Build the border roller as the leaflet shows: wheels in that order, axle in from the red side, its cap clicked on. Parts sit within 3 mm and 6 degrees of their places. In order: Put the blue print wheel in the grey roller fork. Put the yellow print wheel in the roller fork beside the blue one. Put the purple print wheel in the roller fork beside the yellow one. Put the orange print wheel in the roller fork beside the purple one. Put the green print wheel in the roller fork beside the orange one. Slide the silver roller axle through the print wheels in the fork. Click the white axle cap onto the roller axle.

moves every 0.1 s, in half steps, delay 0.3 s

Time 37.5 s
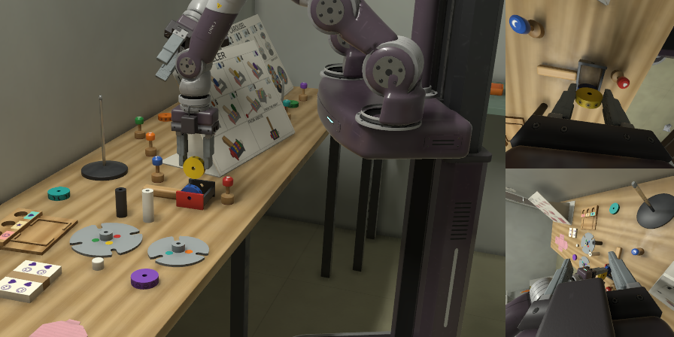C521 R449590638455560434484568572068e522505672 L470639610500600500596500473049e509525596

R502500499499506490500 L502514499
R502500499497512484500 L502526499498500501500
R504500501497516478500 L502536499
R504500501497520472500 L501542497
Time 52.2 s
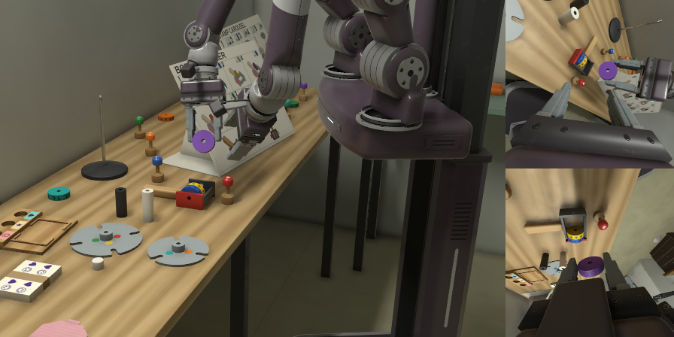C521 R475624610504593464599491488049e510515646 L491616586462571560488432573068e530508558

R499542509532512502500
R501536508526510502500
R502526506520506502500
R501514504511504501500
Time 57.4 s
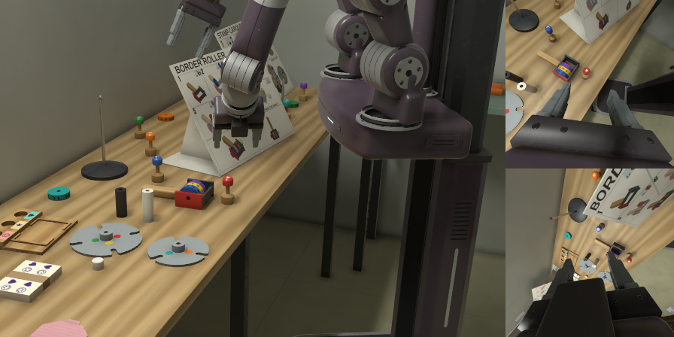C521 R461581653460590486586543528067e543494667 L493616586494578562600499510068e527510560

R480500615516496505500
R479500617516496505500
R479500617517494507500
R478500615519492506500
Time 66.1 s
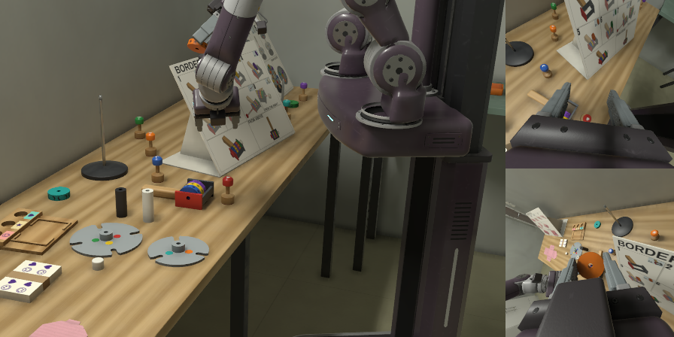C521 R470580653437558449483554582049e551496671 L482617619498568573599493509068e516517575

R521596457491490480500e406536503 Le502500499
R520602461495494479500e404548497
R521604463497498478500e408554491
R522602465499500477500
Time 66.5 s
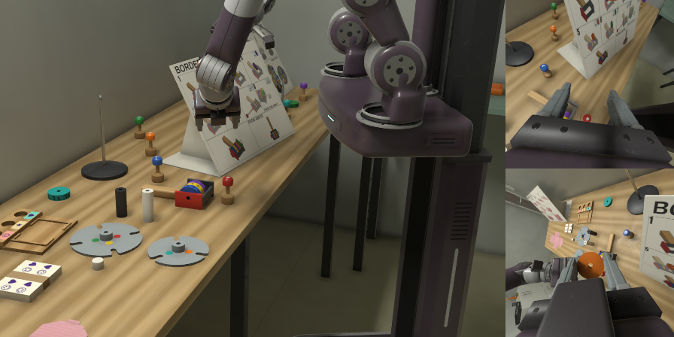C521 R475594640449560439483563576049e537501671 L482617619498568573599493509068e516517575

R521594468499498477500
R519574475498498482500
R513552483500500487500
R508528491
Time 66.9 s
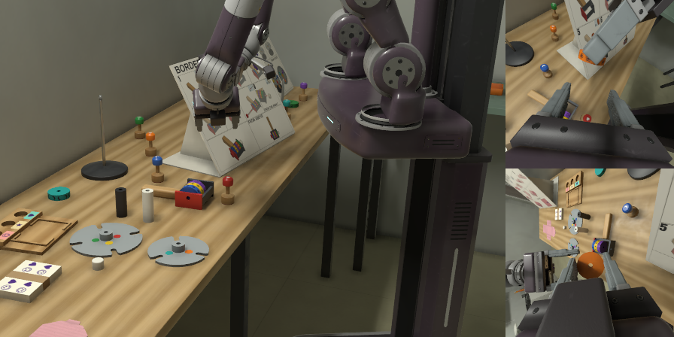C521 R478613633459565437491567574049e523510669 L482617619498568573599493509068e517517575

R505512496
hold
hold
hold
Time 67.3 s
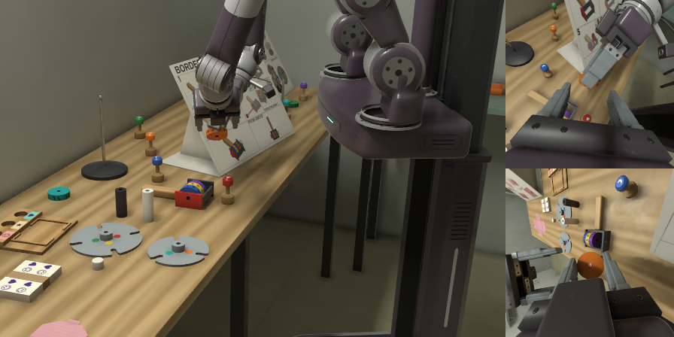C521 R480625629466569436498568574049e514519667 L482617619498568573599493509068e517517575

hold
hold
hold
R501498502
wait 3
L503504508502500499500
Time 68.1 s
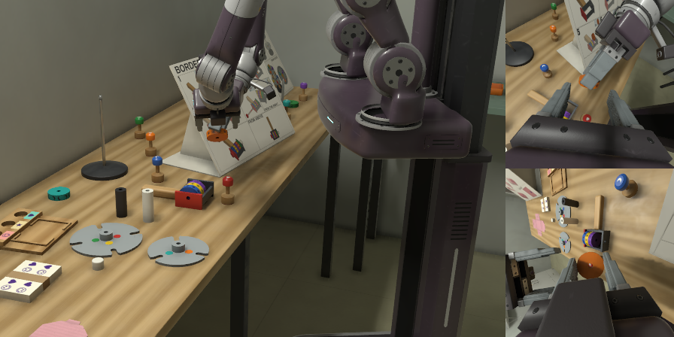C521 R480626629466569436498567574049e513519667 L482617619498568573599493509068e517517575

L502512518504500501500
L500522530507500502500
R502500499 L500528536507500502500
L500528536505500502500
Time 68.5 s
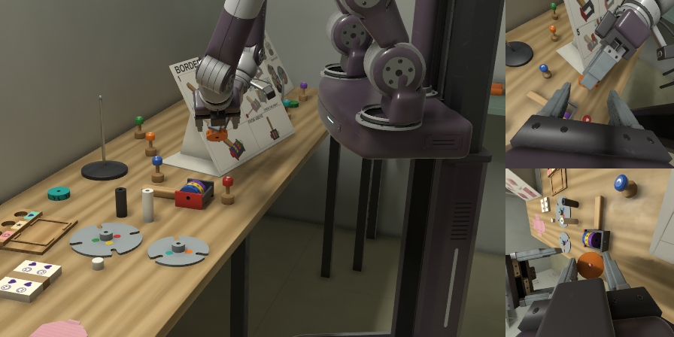C521 R480626629466569436498567574049e513519667 L482618621498567574599493509068e516518576

L500524532
L501516523503500501500
L502508512
hold
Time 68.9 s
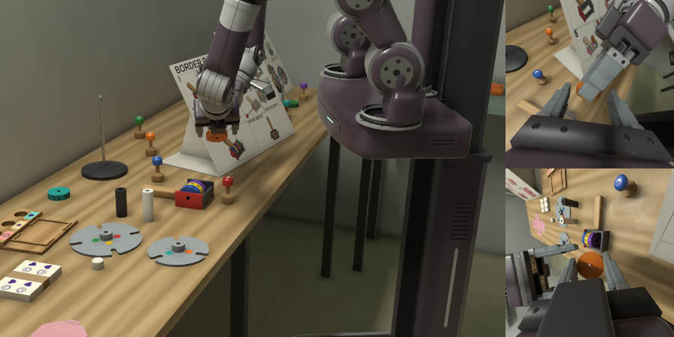C521 R480626629466569436498567574049e513519667 L482624628498564576599494509068e513523579

hold
hold
L503498501500500500477
hold
hold
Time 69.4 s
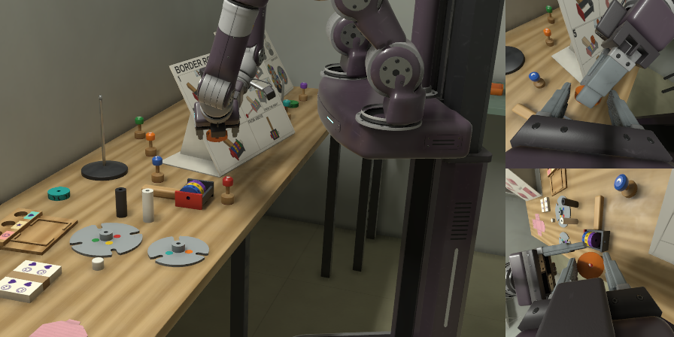C521 R480626629466569436498567574049e513519667 L482626630498564577599494508068e511526581

hold
R502498499500500500519
hold
L502500499
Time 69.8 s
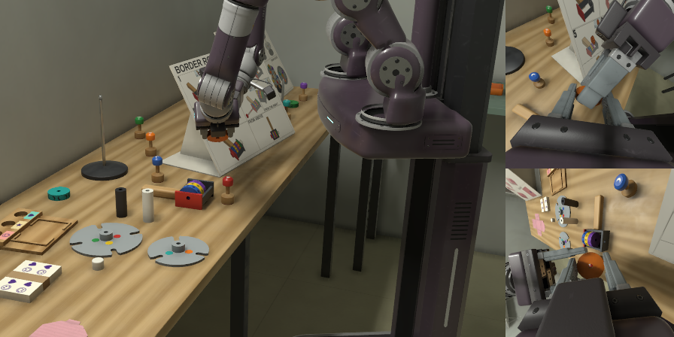C521 R480626629466569436498567574049e513519667 L482626630497564577599494508049e511525581

hold
hold
hold
R501494504 L503500497
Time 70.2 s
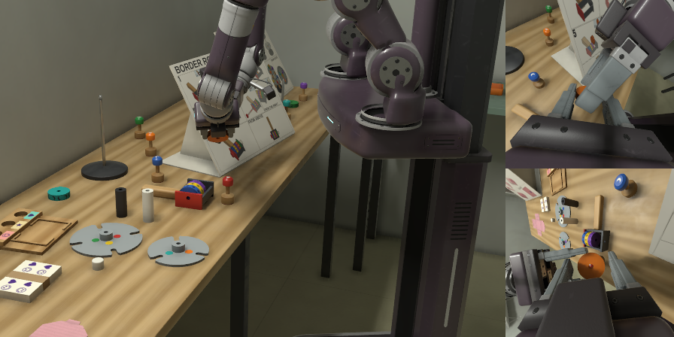C521 R480626629466569436498567574068e513519667 L482626630498564577599494508049e511526581

R501488508 L502504495
R503482522 L503504490498500501500
R507476540502502499500 L504504486494502502500
R521474561504504499500 L505496484486506503500
R537480576508506497500 L504482486476510504500
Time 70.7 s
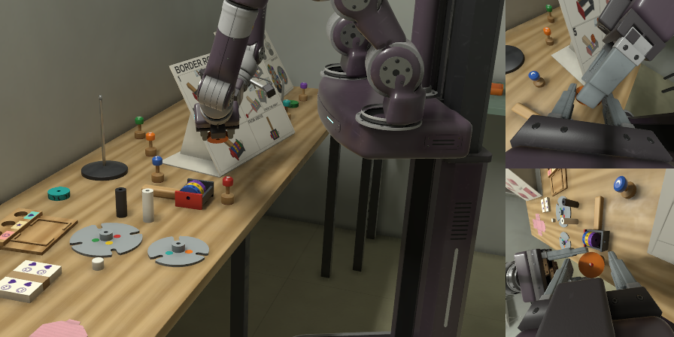C521 R480624631466569436498567574068e515517669 L482627629498564577599494508049e511526581

R550488591510508499500 L497472486470514504500
R557494597512510498500 L490474484466516505500
R559496598514510497500 L477484476464516506500
R560498600513510495500 L466494469462516507500
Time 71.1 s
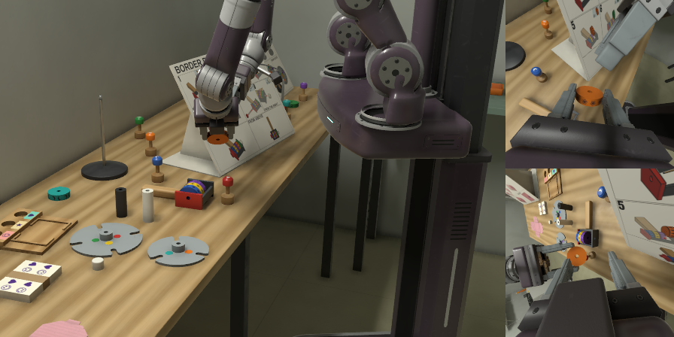C521 R487620647464572441501564577068e523511678 L482624626501575567600497502049e515520582

R560498600513510495500 L464506468462516507500
R560498600513508495500 L467518473462514507500
R560498600516508497500 L480530477462514507500
R562498601516510497500 L490540482462516507500
